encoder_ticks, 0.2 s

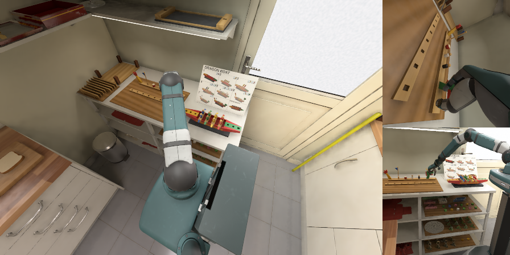R joints 57 66 67 4 -37, 456 -632 910, -20 -37 -91, 88 -47 0, 14, tips 15 27 125, 15 67 125, 6 44 74. Torso joints 730. Base. Head -65 55. Camera -31 107 1670, 24 -52 -82, -91 -42 0
2699,2798,2805,2094,1623,14,15,27,125,15,67,125,6,44,74,730,0,0,2048,1308,2675

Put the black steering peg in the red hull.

2699,2798,2806,2094,1623,14,15,26,125,15,67,125,6,44,74,730,53,0,2050,1309,2675
